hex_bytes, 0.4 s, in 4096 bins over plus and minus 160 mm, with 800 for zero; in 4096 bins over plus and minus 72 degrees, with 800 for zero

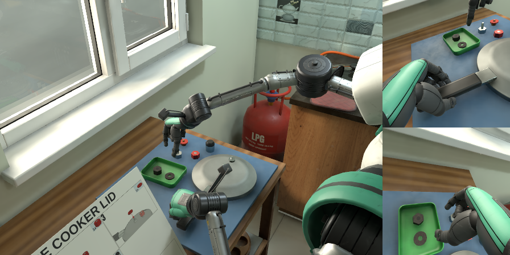R -88 720 947, -20 97 -13, -45 3 89, 30, tips 15 16 125, 15 78 125, 6 44 74, -10 40 66, -22 39 59. L -15 774 725, 19 91 36, 84 4 -55, 26, tips 15 -25 124, 21 -66 126, 4 -66 125, -12 -65 122, -28 -64 109. Base. Camera 819, -1 56 83, 100 3 0

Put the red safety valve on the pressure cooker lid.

53F85A7747CB73895FB01800800800800800800800800800800800800800800800800800800800800800E278008008008008008008008008008008008008067EE804800800800
